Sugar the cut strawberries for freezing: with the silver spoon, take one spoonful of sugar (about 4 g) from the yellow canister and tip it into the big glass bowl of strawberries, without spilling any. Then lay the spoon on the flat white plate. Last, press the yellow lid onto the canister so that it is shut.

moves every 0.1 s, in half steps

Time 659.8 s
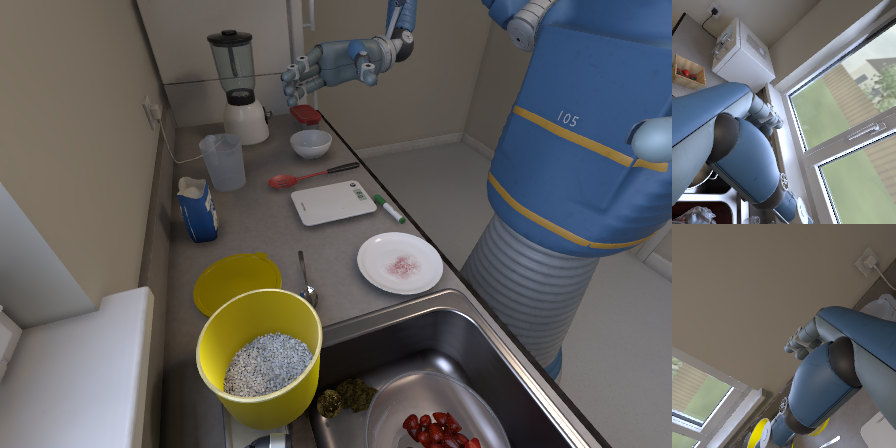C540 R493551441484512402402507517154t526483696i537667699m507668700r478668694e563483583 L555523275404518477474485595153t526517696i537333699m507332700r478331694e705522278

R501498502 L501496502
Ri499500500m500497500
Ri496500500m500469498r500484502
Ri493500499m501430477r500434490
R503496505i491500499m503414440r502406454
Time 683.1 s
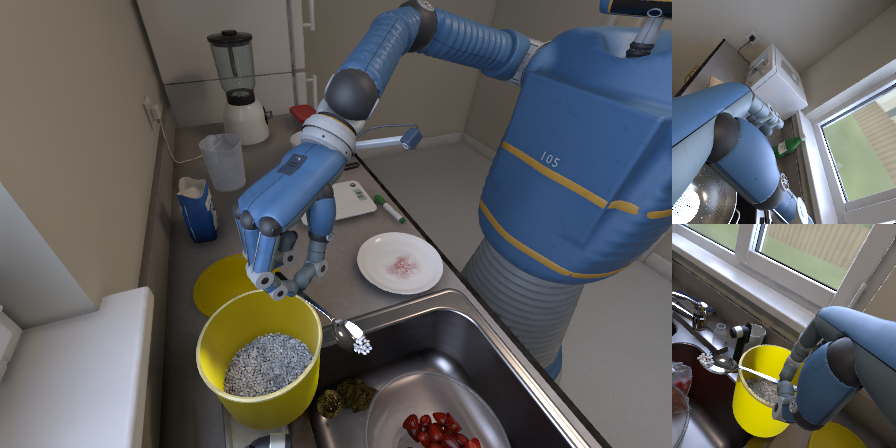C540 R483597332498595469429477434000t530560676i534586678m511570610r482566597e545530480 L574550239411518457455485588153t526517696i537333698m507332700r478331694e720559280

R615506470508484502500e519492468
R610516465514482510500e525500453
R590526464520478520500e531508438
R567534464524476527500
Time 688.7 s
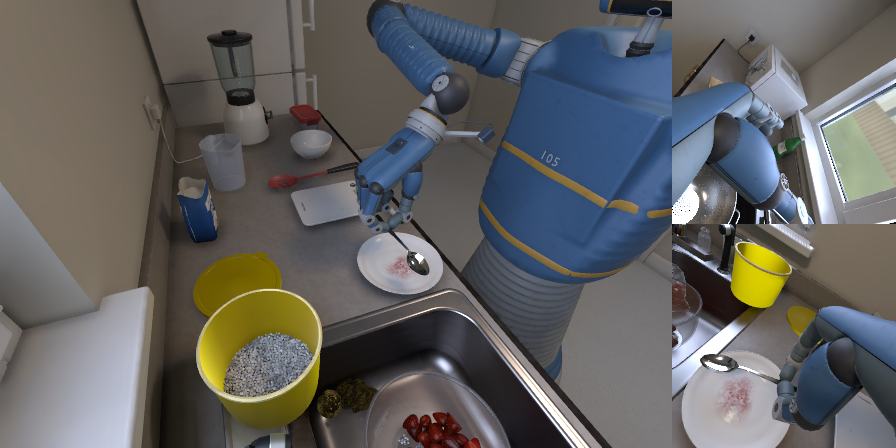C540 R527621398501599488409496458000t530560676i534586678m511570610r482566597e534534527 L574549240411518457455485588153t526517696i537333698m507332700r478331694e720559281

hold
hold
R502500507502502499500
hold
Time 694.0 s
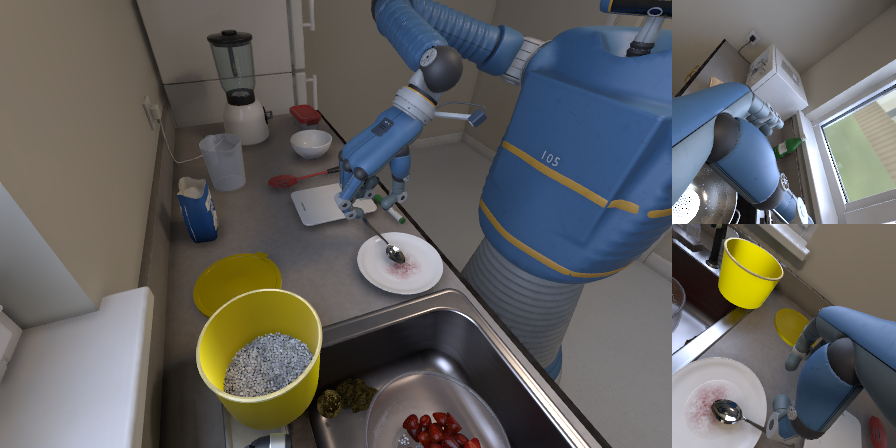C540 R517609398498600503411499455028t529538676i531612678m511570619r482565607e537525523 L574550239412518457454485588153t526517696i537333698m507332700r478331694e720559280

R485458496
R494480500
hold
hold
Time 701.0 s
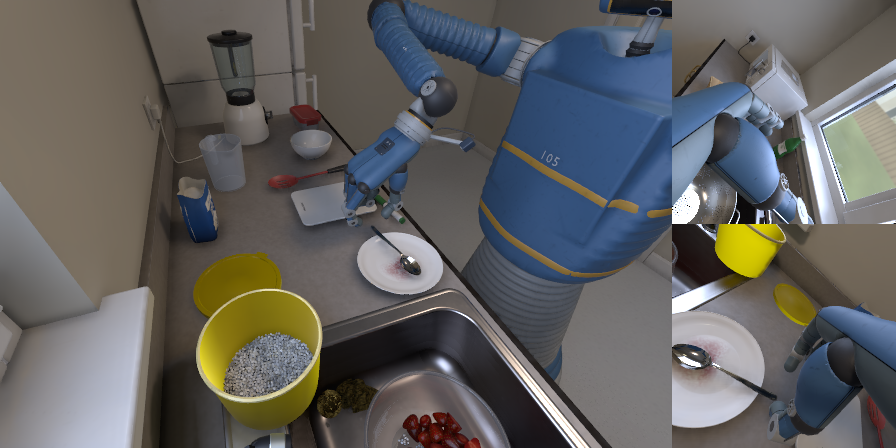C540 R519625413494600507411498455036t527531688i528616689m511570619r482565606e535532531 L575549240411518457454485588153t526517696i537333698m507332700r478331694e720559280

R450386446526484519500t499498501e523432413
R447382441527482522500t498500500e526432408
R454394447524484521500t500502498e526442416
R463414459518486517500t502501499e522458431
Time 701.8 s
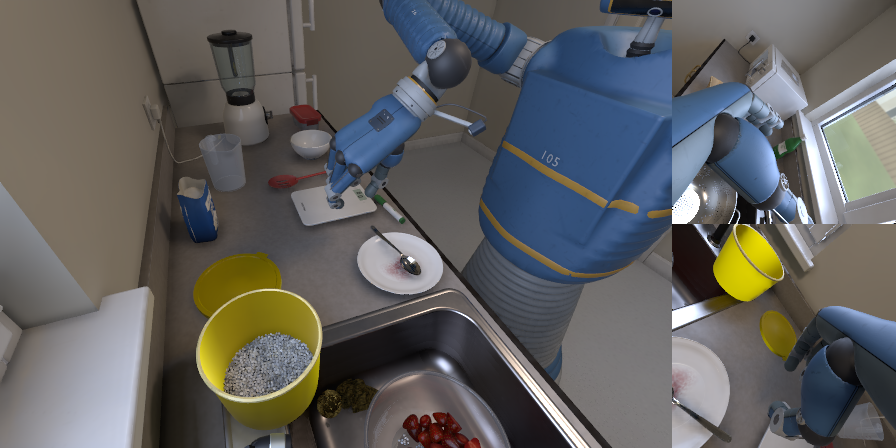C540 R508603402480595524417496444037t528532688i528618689m511570619r482565606e540517514 L574549240411518457454485588153t526517696i537333698m507332700r478331694e720559280

hold
R501496502
hold
Rt501491504i500513502m499502508r500500502
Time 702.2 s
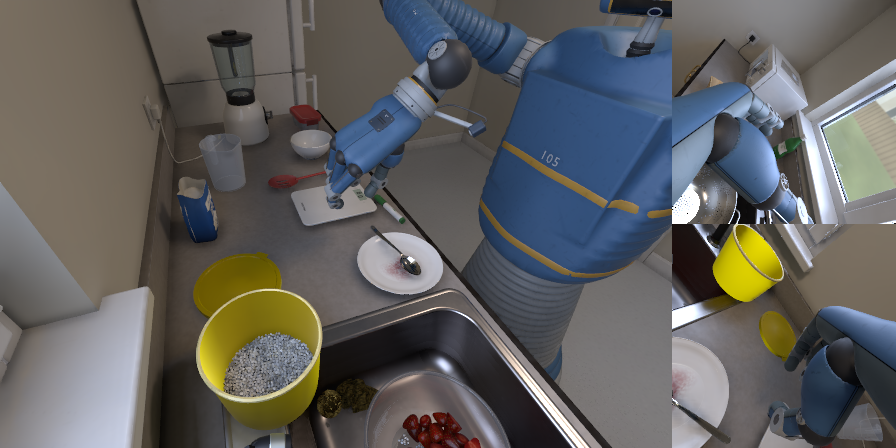C540 R508603402479595524417496444037t528531688i528619690m511570619r482565606e540517514 L574549239411518457454485588153t526517696i537333698m507332700r478331694e720559280

Rt501464507i501535500m497517533r499502519
Rt500437498i505555494m496570560r496539562
Rt498433483i508563482m496611548r494603568
Rt499457482i508547483m499608518r495628537
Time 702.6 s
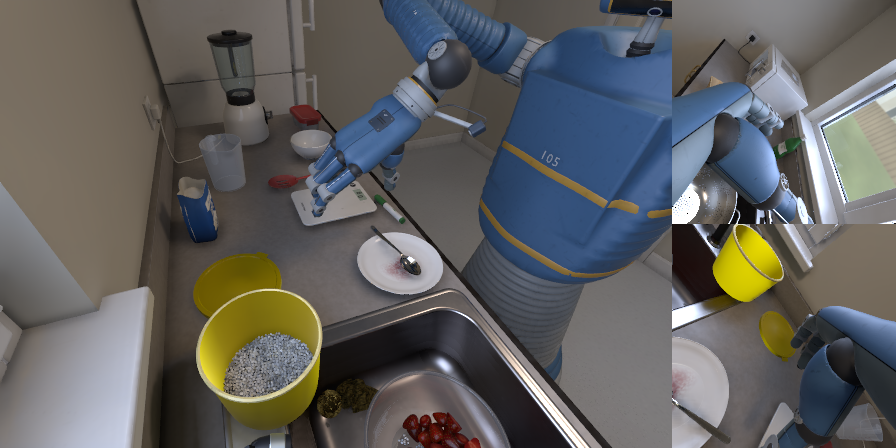C540 R507603402479595524417496444154t524462684i534684680m506657684r476630680e540517514 L574549239411518457454485588153t526517696i537333698m507332700r478331694e720559280

Rt499478486r501597499
Rt507492493i502509496m501526492
Rt507494494r502513494
Rt501499497i500501499
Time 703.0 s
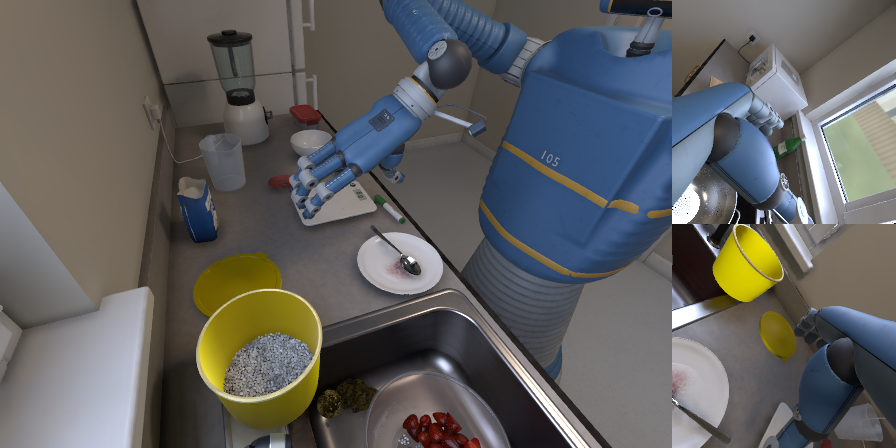C540 R508603402479595524417496444154t527449674i537700673m507700674r478700668e540517514 L574549239411518457454485588153t526517696i537333698m507332700r478331694e720559280

R499498502t500501502i500496504m500497503r500499502
R485502494503498503500t500510509i500487512m500488512r500489511
R463506484507496506500t500511510r500488512
R434512468512492511500t500508506i500494505m500495505r500495505e501520442
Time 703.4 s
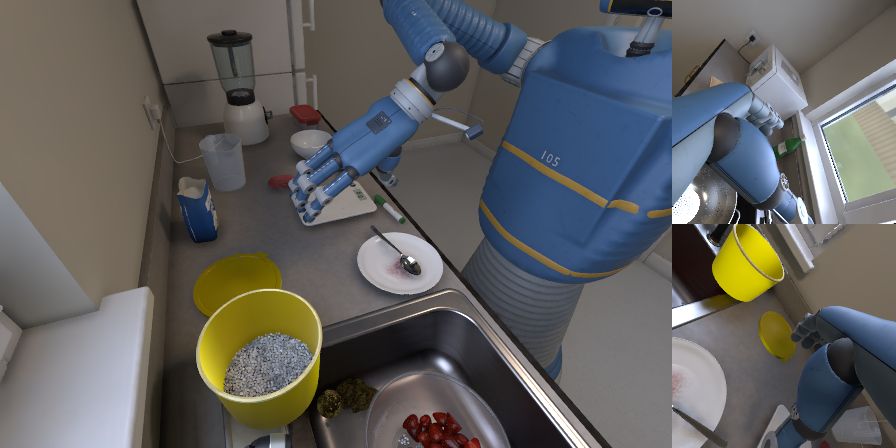C540 R504604401478594526418496443154t526459682i537689684m507690685r478691679e541517513 L575549240411518457454485588153t526517696i537333698m507332700r478331694e720559280

R406518455515490514500i500497503m500496503r500496503e501530426
R390522445516486519500e502536414
R379526440517486521500t500501499e504544404
R375524439519484523500t500500499i500498501e507548401
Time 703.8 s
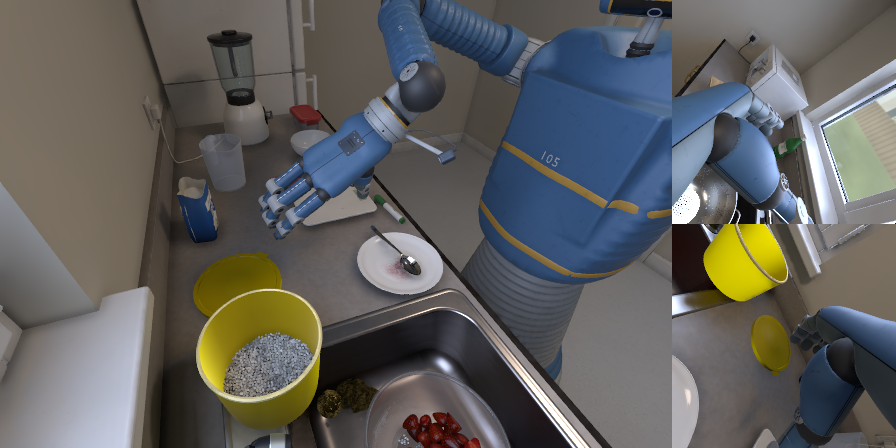C540 R487608393470589534422497438154t527461683i537687685m507687687r478688680e541521501 L574550239412518457454485588153t526517696i537333698m507332700r478331694e720559280

R374524438518484525500t500501501i500498501m500499500e510556399
R374528438518484525500t500501501i500499500m500500499e514562400
R374530438516482527500m500501500e515570396
R377542439516482525500t500501500i500501499m500501500e519582395
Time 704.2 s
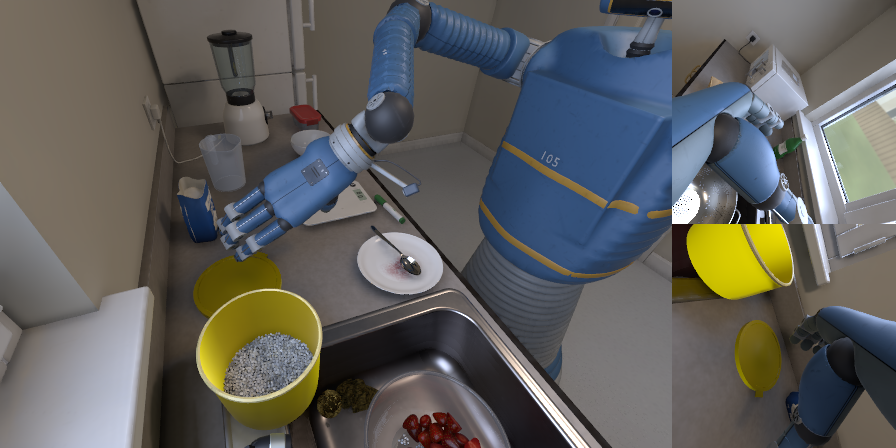C540 R467612384460582542427499432154t527462684i537686686m507688686r478688680e543529486 L574549239412518457454485588153t526517696i537333698m507332700r478331694e720559280

R381552442516482527500e523594394
R389564444514482524500e528608394
R400574449512484524500e535616398
R416570457508486523500e534616408
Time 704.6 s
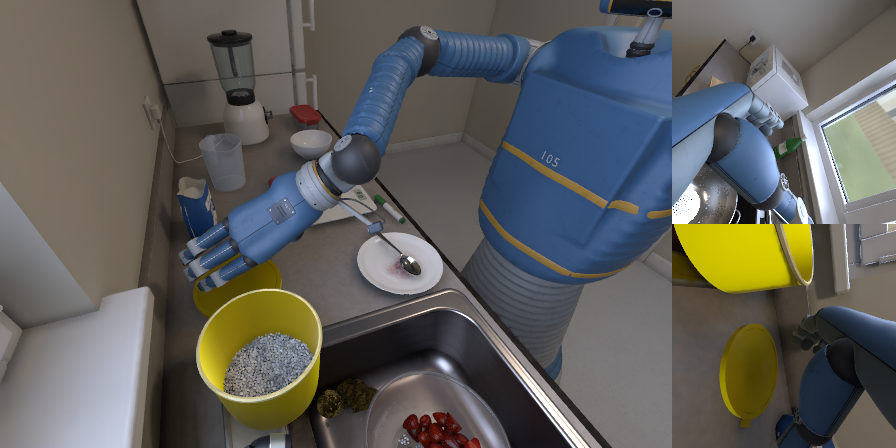C540 R450622375451573547431500427154t527463684i537687685m507688686r478688680e547543469 L574550239412518457454485588153t526517696i537333698m507332700r478331694e720559280

R434558466507488520500
R460538479
R480518491
R494504498498494508500
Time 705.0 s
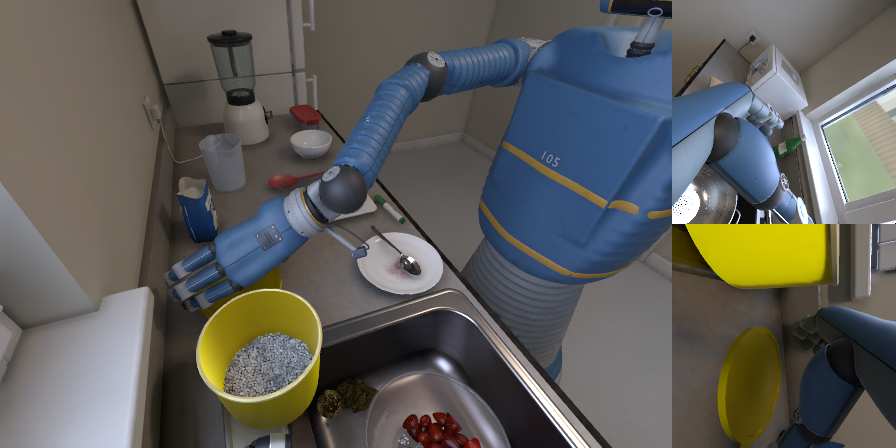C540 R442629372445569547434498425154t527463684i537687685m507688686r478688680e551555460 L574549239411518457454485588153t526517696i537333698m507332700r478331694e720559280

hold
hold
hold
R504516501
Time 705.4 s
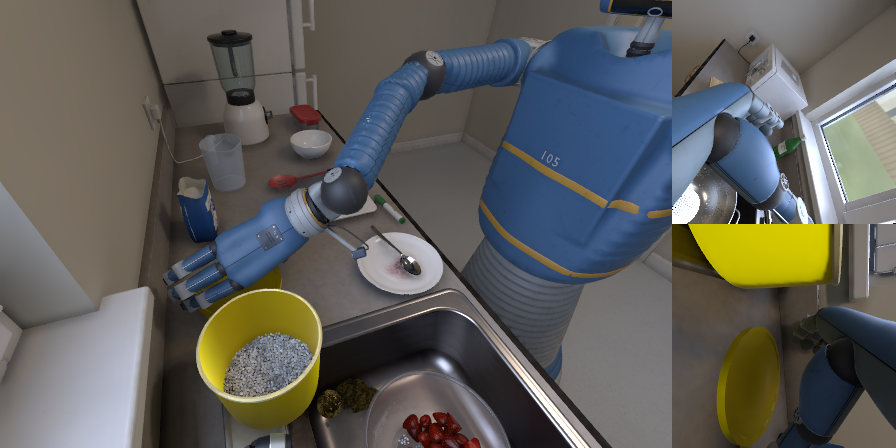C540 R442629372443568546435497424154t527463684i537687685m507688686r478688680e550554461 L574549240411518457454485588153t526517696i537333698m507332700r478331694e720559281

R504534501498498499500
R504546501
R504544501
R503536503499498502500
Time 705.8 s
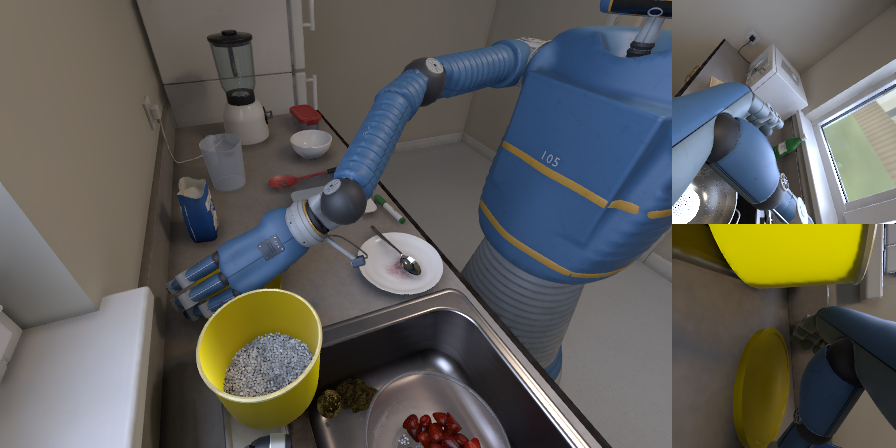C540 R442635371443569545436497424154t527463684i537687685m507688686r478688680e551557460 L574549239411518457454485588153t526517696i537333698m507332700r478331694e720559280

R505530503
R505518505
hold
hold
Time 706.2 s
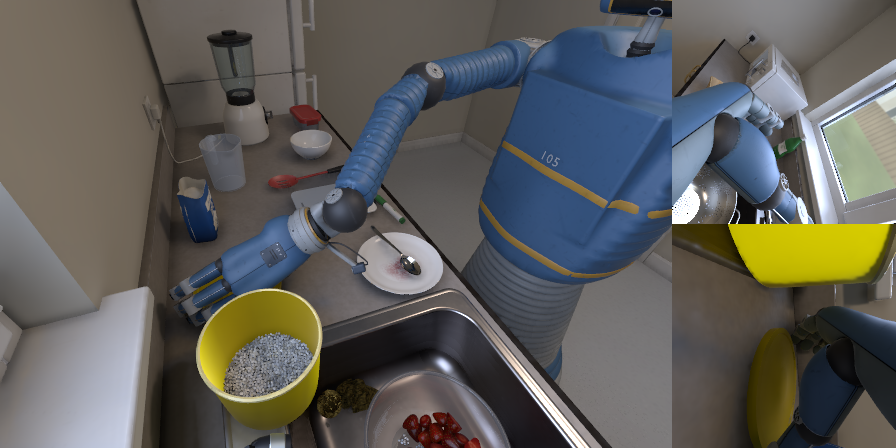C540 R442639371442568545436496423154t526463684i537687685m507688686r478688680e551560460 L574549239411518457454485588153t526517696i537333698m507332700r478331694e720559280

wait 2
R503498505
Rt500505503i500496504m500495504r500496504
Rt500503501i500499500m500499500
Rt501506502i500497501m500498500
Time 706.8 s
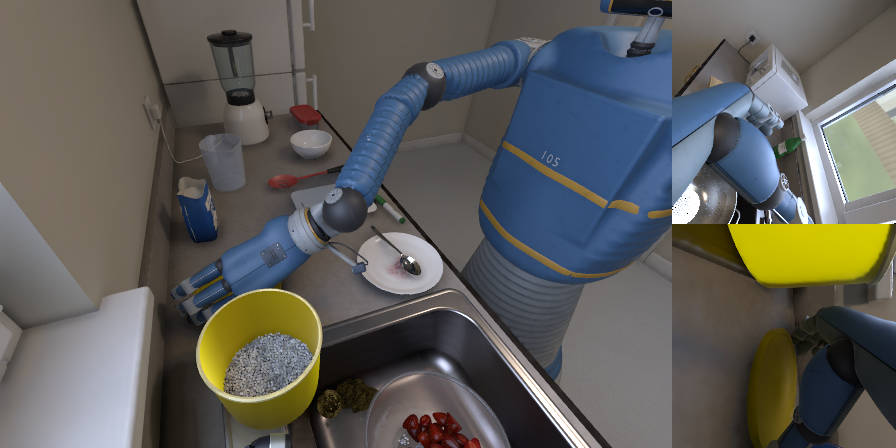C540 R442639371442568545436496423154t525465685i536685686m507685688r478685684e551560459 L574549239411518457454485588153t526517696i537333698m507332700r478331694e720559280

Rt501505502i501497501m500499500
Rt501505502r500496502
hold
Rt502503501i500497501r500497502
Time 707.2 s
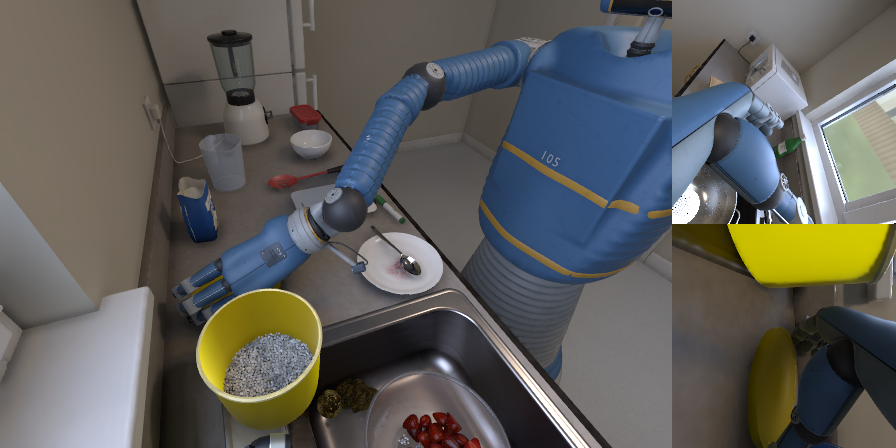C540 R442638371442568545436497423154t524469686i536684687m507684689r478681686e551560459 L574549239411518457454485588153t526517696i537333698m507332700r478331694e720559280

Rt502503502m500499501r500498501
Ri500497502
Rr500499501
Rm500499501
Rt502503502i501498501m500498501r500499501
Rt502504502
Ri501497501
Rr499499501
Rt503503501
hold
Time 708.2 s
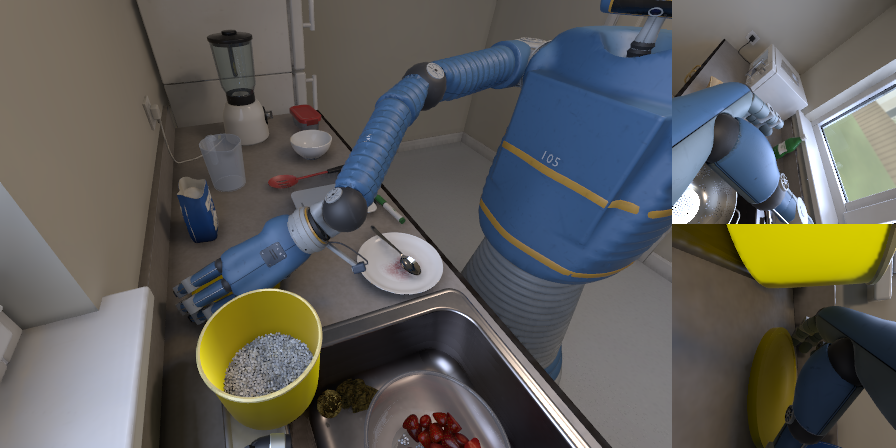C540 R442638371442568545436497423154t524471688i536682688m507681690r478678688e551560459 L574549239411518457454485588153t526517696i537333698m507332700r478331694e720559280

Ri501497502
hold
Rt503502501i501496502r500499500
R502496507
R502488507m500499501
R502480507
R503472505
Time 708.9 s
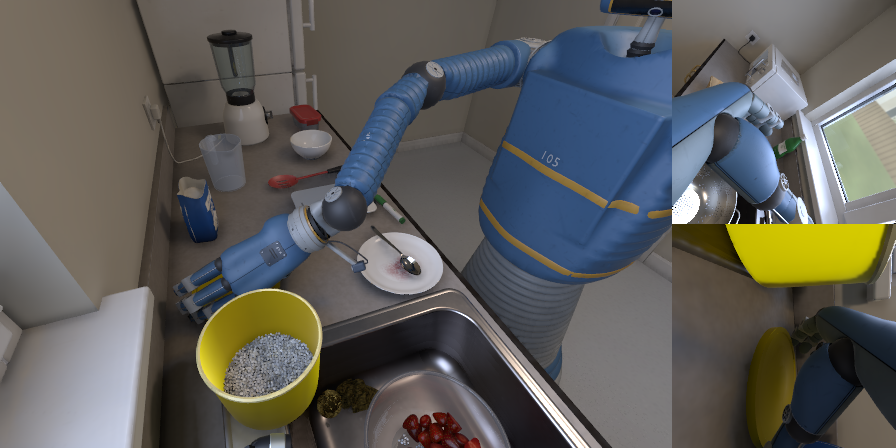C540 R442638371442568545436497423154t526471689i537682689m507681691r478677688e551559460 L574550239411518457455485588153t526517696i537333698m507332700r478331694e720559280

R503466505t500503501i499496502m500499500r500500501
R503464505
R503464505
R503468505e510512486
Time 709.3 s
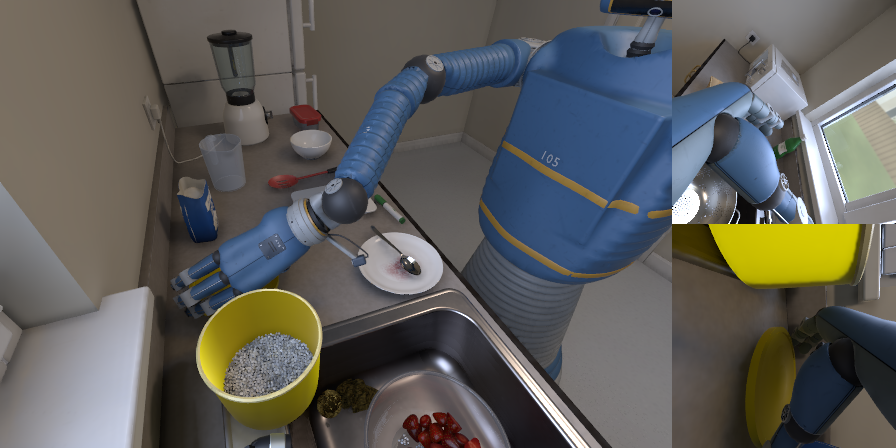C540 R442633371442568545436496423154t526472689i537682689m507680691r478677689e551556461 L575549239411518457454485588153t526517696i537333698m507332700r478331694e720559280

R505472505t499502501i500495503m500499501r500499500
R505480505
hold
Rt500503501i500494502m500499501r500499501
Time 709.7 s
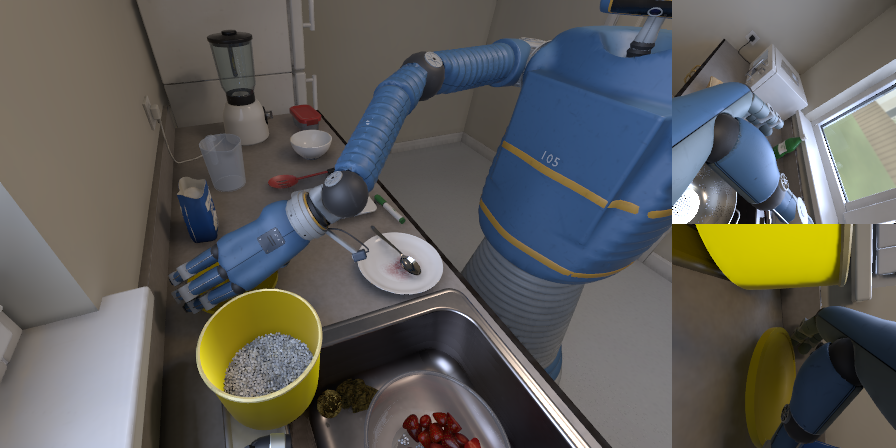C540 R442630371442568545436496423154t525472689i537682690m507679692r478676689e550555462 L574549239411518457455485588153t526517696i537333698m507332700r478331694e720559280

hold
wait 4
R505494505
hold
hold
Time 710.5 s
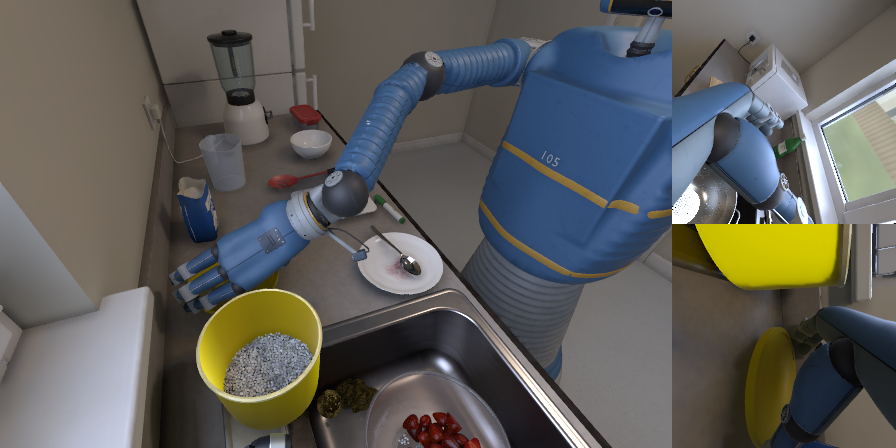C540 R442630371442568545436496423154t526472689i537682690m507678693r478675690e550554462 L574549239411518457454485588153t526517696i537333698m507332700r478331694e720559280

hold
hold
R504474507500498500500
R506452510500496500500
R507422512500494500500
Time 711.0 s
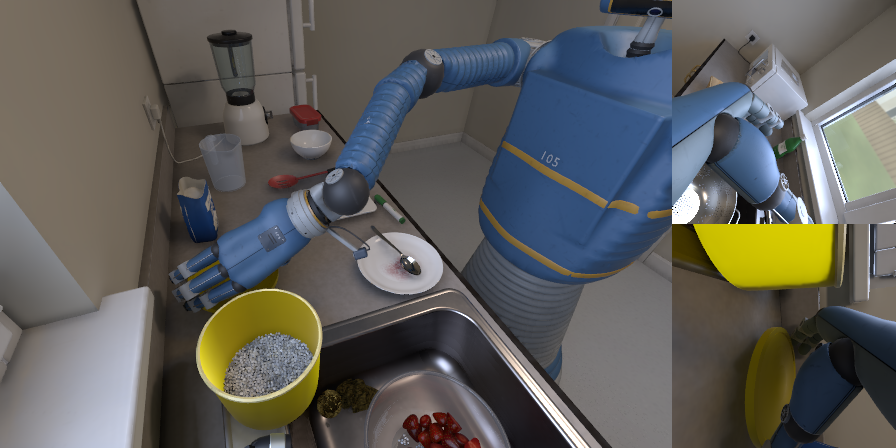C540 R442628371441568544437496423154t526472689i537682690m507678693r478675690e549552463 L574550239411518457455485588153t526517696i537333698m507332700r478331694e720559280

R507404514501494498500e495460517
R509394515501492498500
R509392513501492498500
R507392514501492498500
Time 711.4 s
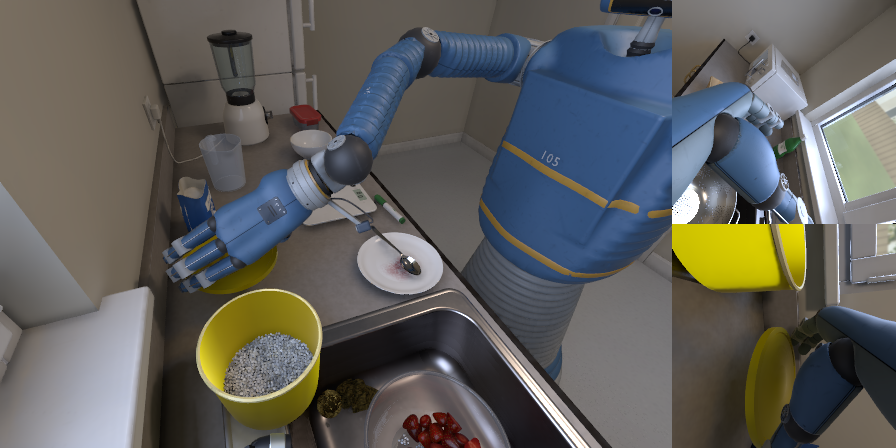C540 R443614372439568542440496420154t526472689i537682690m507678693r478675690e547542469 L574549240411518457455485588153t526517696i537333698m507332700r478331694e720559281

R508392510501492498500t498502501i500494503
R511392505501492498500e508462508
R518398494501488498500e508470502
R528420470501482498500e511486490
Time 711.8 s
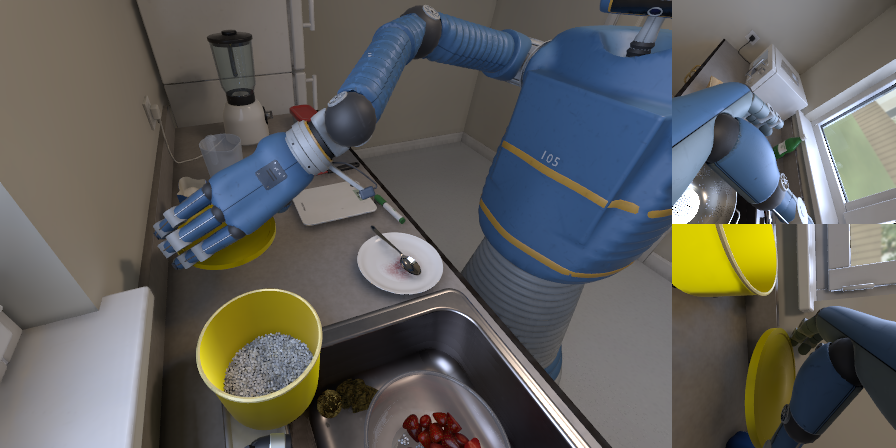C540 R444598372438568539445497417154t524471689i537681691m507678693r478675690e547533474 L574549239411518457455485588153t526517696i537333698m507332700r478331694e720559281

R538448442501476498500t501504501e517500475
R546476419500472500500e519516459
R551494406500470500500e521528450
R552504404499468502500e520534447
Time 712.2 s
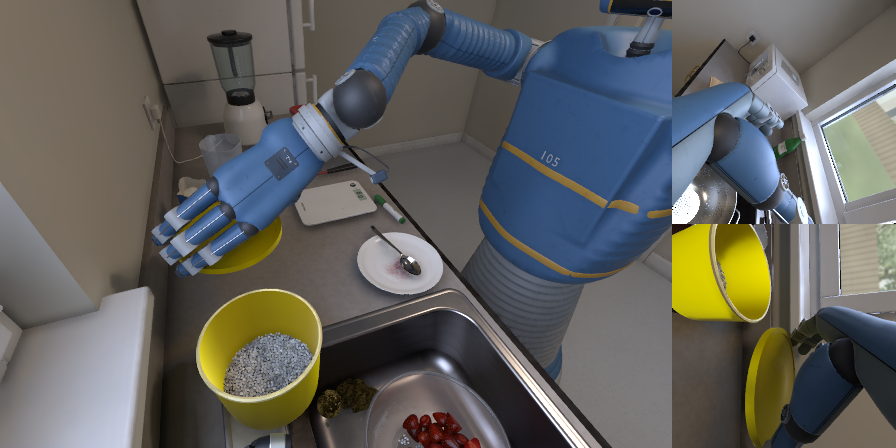C540 R450592361434569530457498410154t525472690i537682690m507678693r478675690e549531472 L574549239411518457454485588153t526517696i537333698m507332700r478331694e720559281

R554508405498468501500e519536449
R552510404498468501500e522542446
R552508404498468501500e525546444
R552508404498468501500
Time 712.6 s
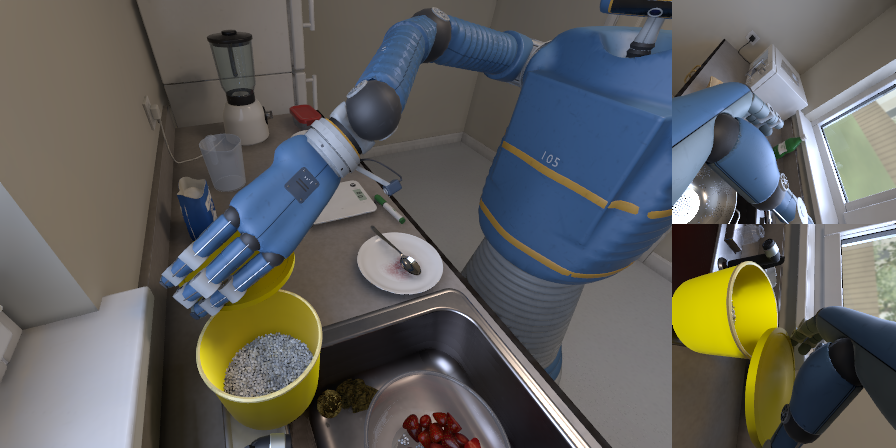C540 R457594345430569519472498404154t525472690i537682690m507678693r478675690e551535466 L574549239411518457454485588153t526517696i537333698m507332700r478331694e720559280

R552510404498468501500
R552510404498466501500
R551508408498468501500
R548508418496470501500
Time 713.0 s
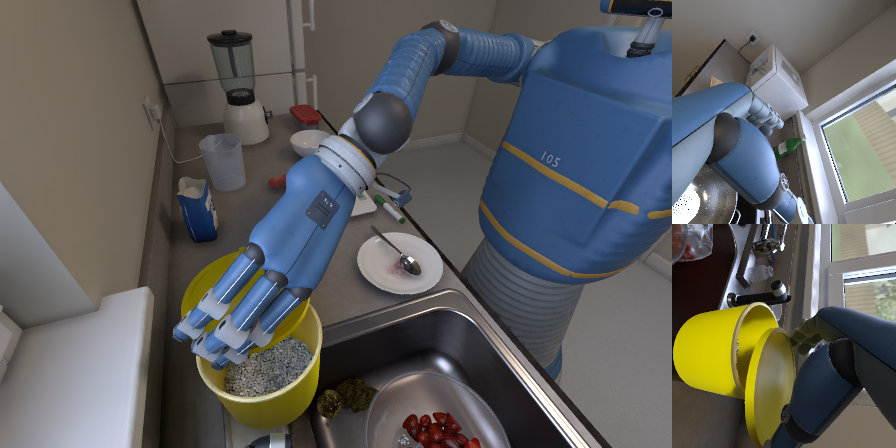C540 R464596329428569507489499401154t525472690i537682690m507678693r478675690e555540458 L574549239412518457454485588153t526517696i537333698m507332700r478331694e720559280

R540506434496476501500
R528502458496484501500
hold
hold
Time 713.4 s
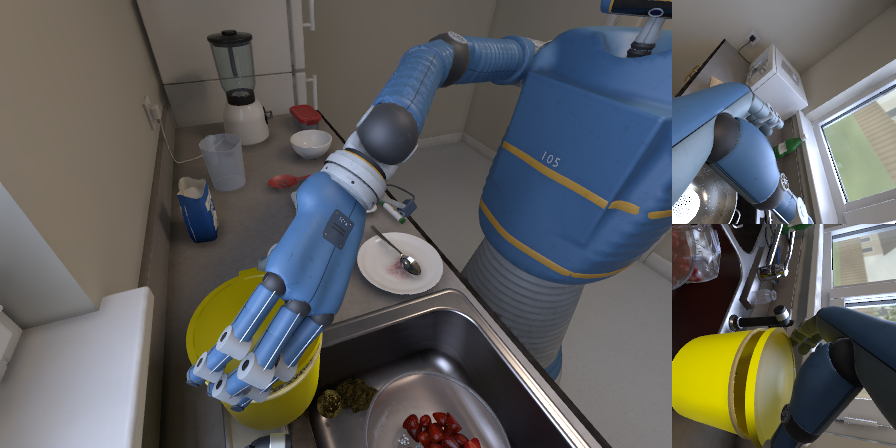C540 R469597319428569500499498400154t525472690i537682690m507678693r478675690e559544452 L574549239411518457454485588153t526517696i537333698m507332700r478331694e720559280

R505496505498498501500
hold
hold
R507510506
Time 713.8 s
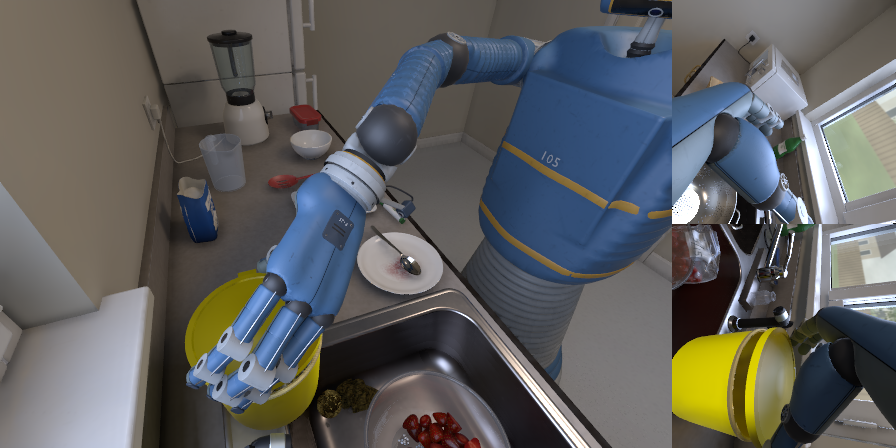C540 R469597319427569498500497400154t525472690i537682690m507678693r478675690e559544453 L574549240411518457455485588153t526517696i537333698m507332700r478331694e720559280

R509522504499500502500e509538480
R509528504e509542482
R507526504e511540482
R504520507e512532478
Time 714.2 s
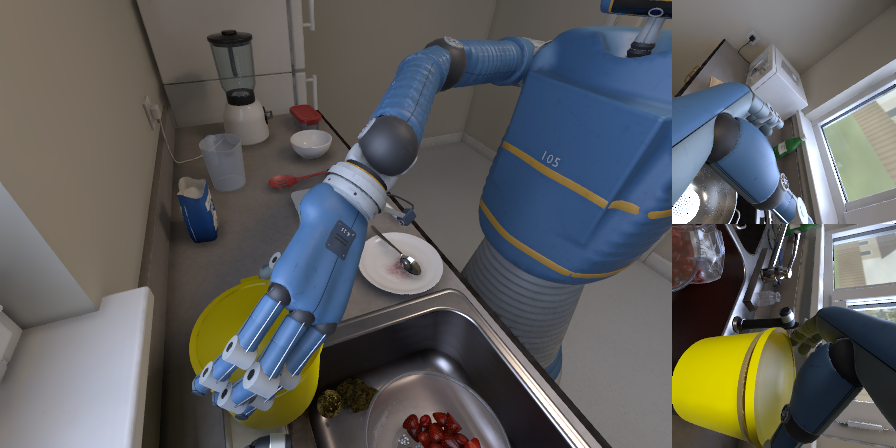C540 R469601318427568498500497400154t525472690i537682690m507678693r478675690e558546453 L574549239411518457455485588153t526517696i537333698m507332700r478331694e720559280

R504512507
R506508508
hold
hold
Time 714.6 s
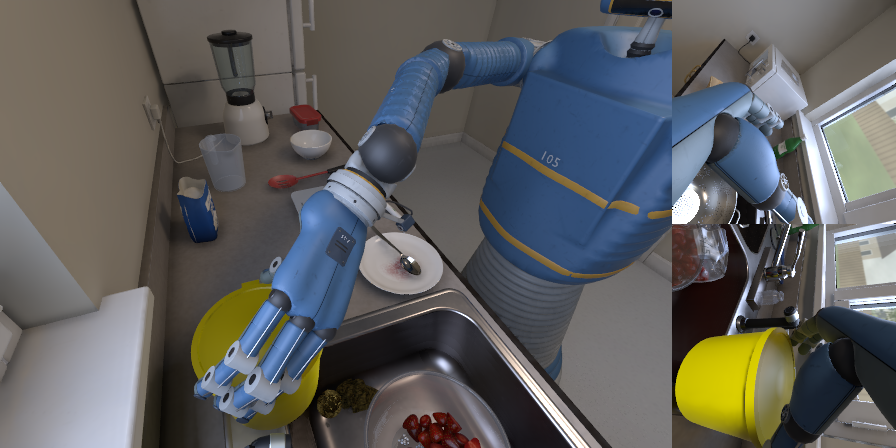C540 R469604318427568498499497400154t525472690i537682690m507678693r478675690e558547453 L574549239411518457455485588153t526517696i537333698m507332700r478331694e720559280

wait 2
Rt500501501i500497501
Rt501500500i500500501
Rt499499499i500502499m500502499r500502499
Rt501498498i500503498m500503498r500503498
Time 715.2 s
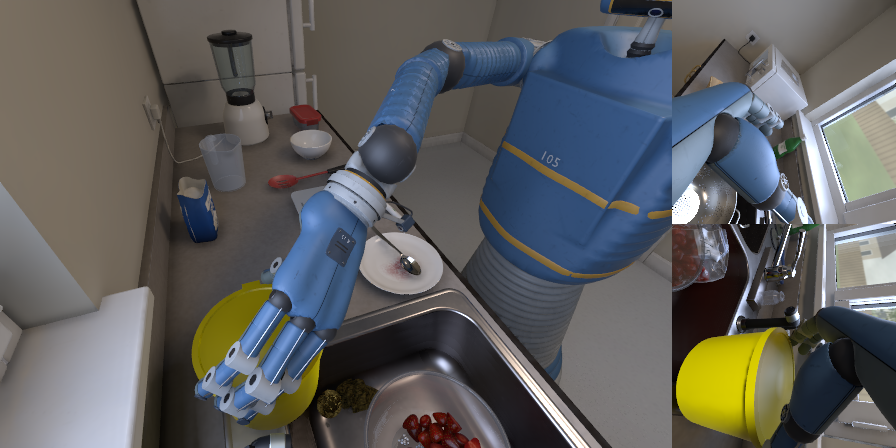C540 R469604318427568498500497400154t526471689i538683690m507678693r478676690e557547453 L574549239411518457455485588153t526517696i537333698m507332700r478331694e720559280

Rt506495497i500506495m500505496r500505497
Rt501493496i500506494m500507494r500508493
Rt500494497i500503496m500506495r500508493
Rt494496497m500504497r500508493
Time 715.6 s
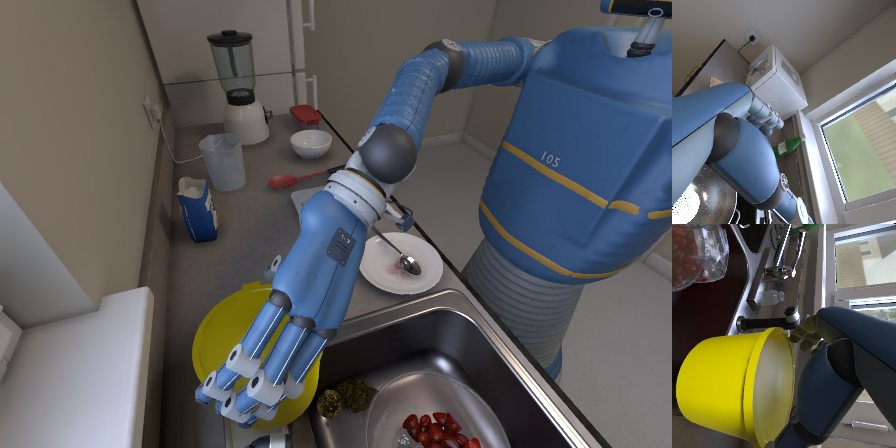C540 R469604318427568498500497400154t528464685i538688684m507686687r478684684e557547453 L574549239411518457455485588153t526517696i537333698m507332700r478331694e720559280

Rt499498498i499499500m500502499
Rt500499499m500501500
R504484507
R504466507
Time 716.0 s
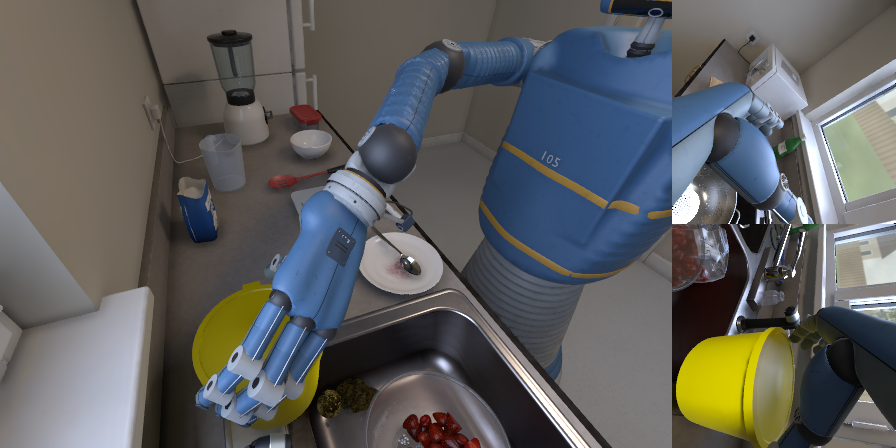C540 R469604318427568498500497400154t526462684i537688684m507688686r478689680e557547453 L574549239411518457454485588153t526517696i537333698m507332700r478331694e720559280

R506444508498500499500
R508430510497502497500
R511424515493506494500
R514424524489512487500
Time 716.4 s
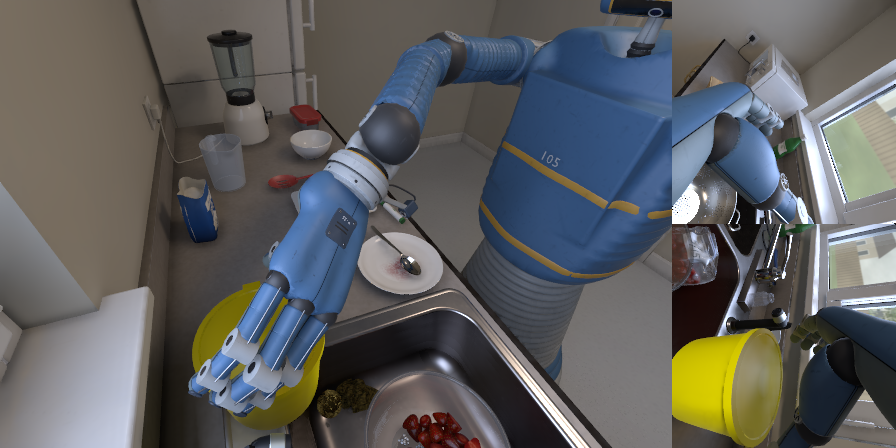C540 R470595319427569498499496400154t527462684i537688684m507688686r478689680e558543454 L574549239411518457454485588153t526517696i537333698m507332700r478331694e720559280

R519424532482518481500
R523424539476522473500e486466531
R528424544473524470500e479466540
R527426548471526468500e479468542
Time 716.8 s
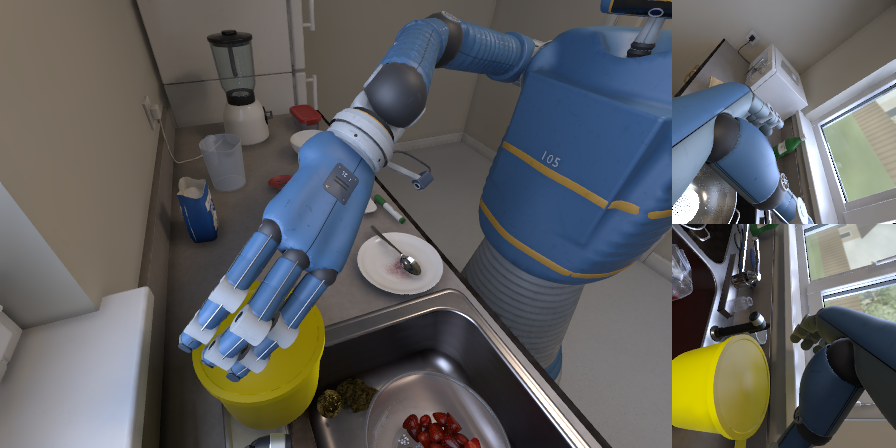C540 R473585323435576497488486402154t527462684i537688684m507688686r478689680e554534461 L574549239411518457455485588153t526517696i537333698m507332700r478331694e720559280

R525430546475524471500e485472535
R523440539478522474500
R519456530485516479500
hold
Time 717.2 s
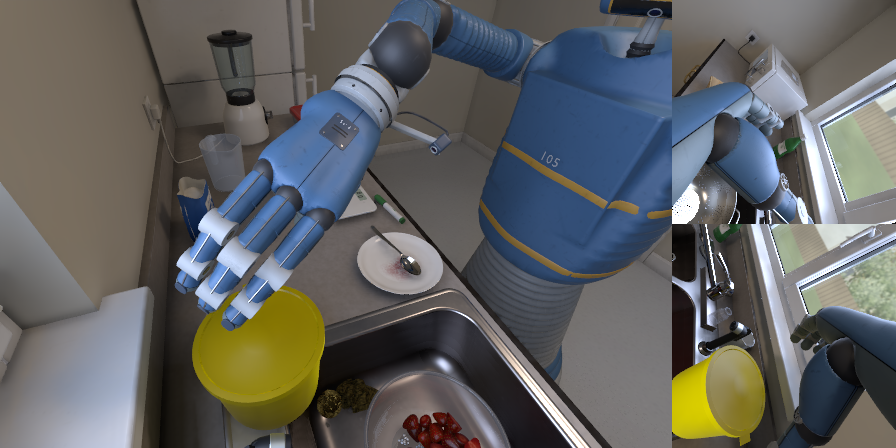C540 R477576328446584493474475407154t527462684i537688684m507688686r478689680e551528470 L574549240411518457455485588153t526517696i537333698m507332700r478331694e720559280

hold
hold
R503496505
hold
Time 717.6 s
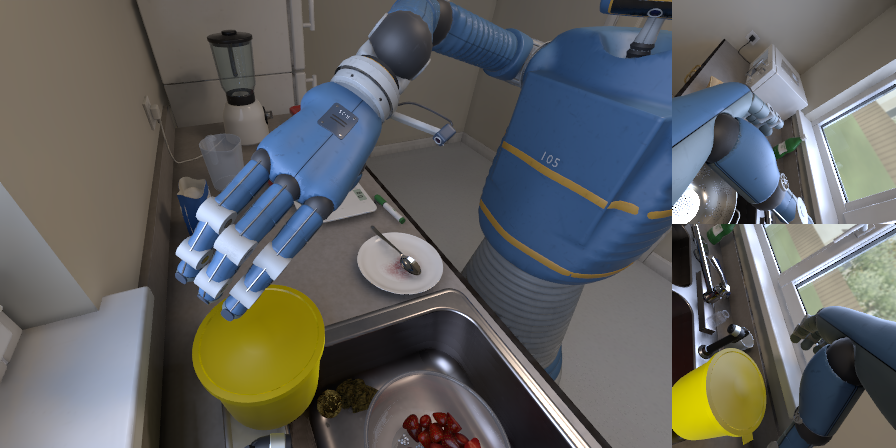C540 R477575329448585493471475408154t527462684i537688684m507688686r478689680e551527471 L574550239411518457454485588153t526517696i537333698m507332700r478331694e720559280

hold
hold
hold
Rt526516508i502507497m500504500r500501500
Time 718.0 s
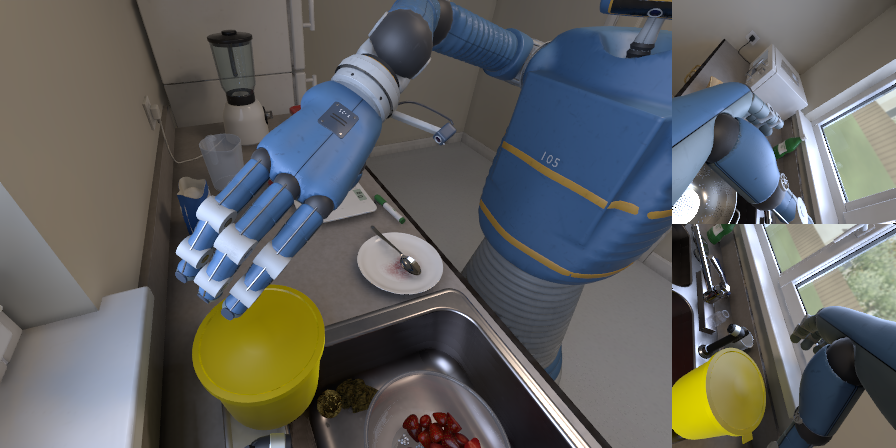C540 R477575329448585493471475408154t527463684i537688684m507688686r478689680e551527471 L574549240411518457455485588153t526517696i537333698m507332700r478331694e720559280

Rt575559506i504520489m500516499r499508498
Rt599607483i508533478m500539490r496523491
Rt575640450i507523484m501548479r494530485
R503496505t507641432i505517485m501533482r494527483
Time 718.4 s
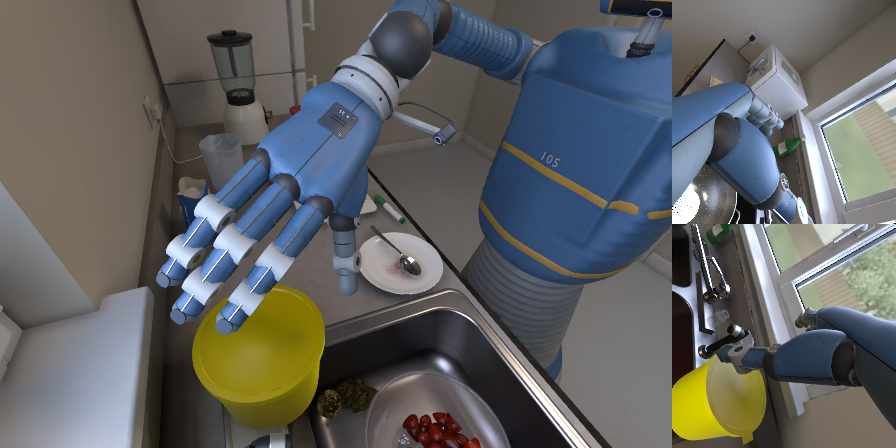C540 R477575329448585493471475408113t638588657i545719665m507734671r473716668e551527471 L574549239411518457455485588153t526517696i537333698m507332700r478331694e720559280

Rt469599447i503511489r495520484
Rt461551474i501508492m500505495r498508493
Rt480511498i495489512m499491509r499500500
Rt489481516i485439542m498432534r501465524
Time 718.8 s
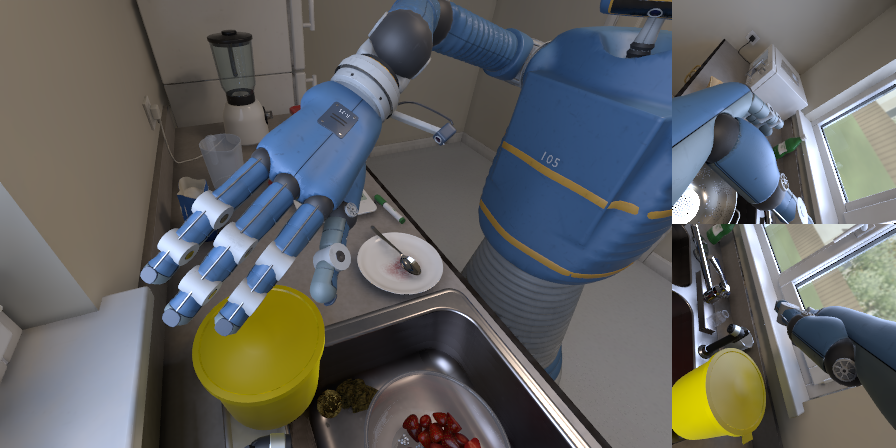C540 R477575329448585493471475408042t598660622i543720664m507736671r470726660e551527471 L574549239411518457454485588153t526517696i537333698m507332700r478331694e720559280

Rt482456522i485388547m500357513r506384525
Rt464437514i491379527m503349452r511346470
Rt449434494i499410502m504404422r510381429
Rt460451489m503469442r506452427
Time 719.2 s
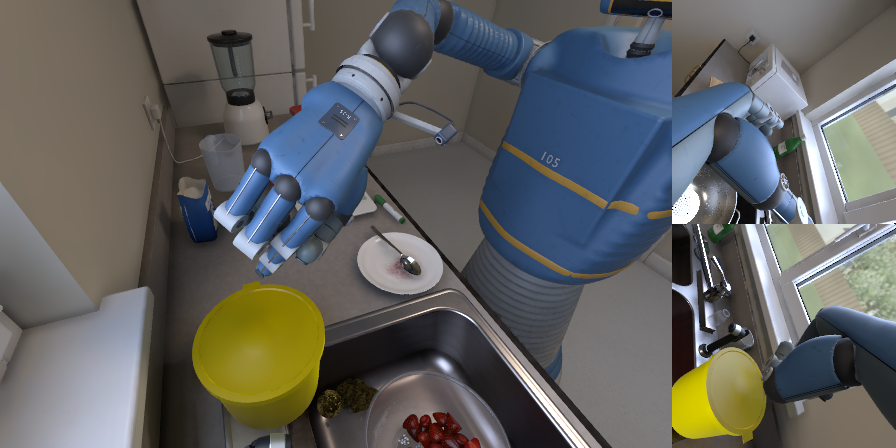C540 R477575329448585494471475408000t554588637i530588701m510572630r481566628e551527470 L574549239411518457455485588153t526517696i537333698m507332700r478331694e720559280

Rt478476491i501483496
Rt490495495i501493498m501499495r500500488
R501500502499502498500t498497498i501494498m500500498
R498506499495504495500t498497498i500498499
